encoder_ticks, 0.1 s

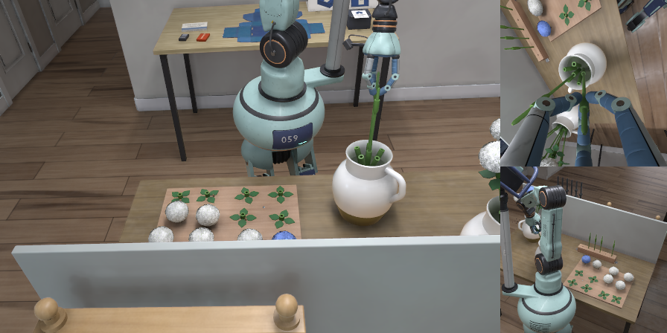R joints -41 -10 130 -31 51 -49, 298 149 368, 29 -17 -94, -28 92 -26, 7, tips 0 -11 146, 11 6 146, -10 6 145. Torso joints 285. Base. Camera 1179 -424 930, -76 18 -63, 28 96 -6
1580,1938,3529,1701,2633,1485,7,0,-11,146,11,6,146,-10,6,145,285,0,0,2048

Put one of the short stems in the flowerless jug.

1585,1944,3533,1697,2621,1487,0,1,7,136,-12,-8,129,8,-3,134,285,0,0,2048
